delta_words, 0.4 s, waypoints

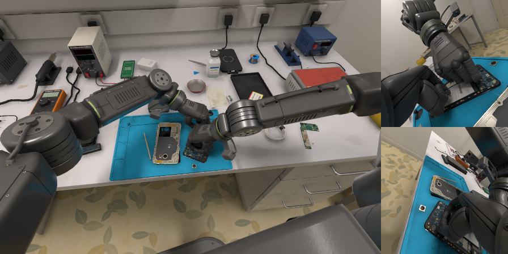R 23 491 285, -2 100 -5, -92 0 39, 0, tips 15 33 90, 17 42 91, 5 37 54, -8 35 49, -18 35 44. L 35 478 352, 25 96 -16, -94 28 22, 0, tips 17 -37 67, 14 -40 105, 5 -36 62, -8 -34 55, -18 -32 50. Base. Head -17 52. Camera 496, 0 79 61, 100 0 0

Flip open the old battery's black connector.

R right 2 up 5 away 3 tipaway 0t501504498i501496498m500500500r500501498l500500499 L down 9 tipaway 0t500500500i500502499m500500500r500500500l499500501 B500500500 E499500
